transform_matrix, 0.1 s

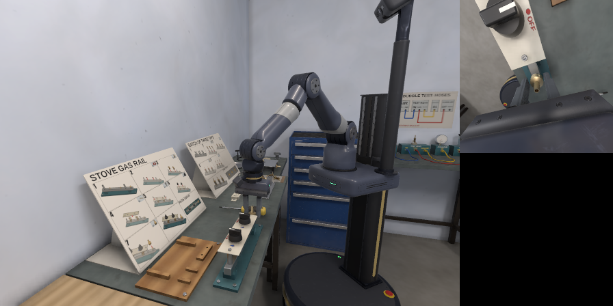R 610 161 69, 1 0 -100, 73 -68 0, 32. Base. Camera 951 833 438, -35 -91 -20, -93 36 -2
matrix: 0.678 0.735 0.006 0.610 0.735 -0.678 0.005 0.161 0.008 0.001 -1.000 0.069; gripper: 0.032
base: 0.000 0.000 0.000

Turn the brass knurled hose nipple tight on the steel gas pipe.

matrix: 0.254 0.967 0.010 0.611 0.967 -0.254 0.002 0.161 0.005 0.009 -1.000 0.069
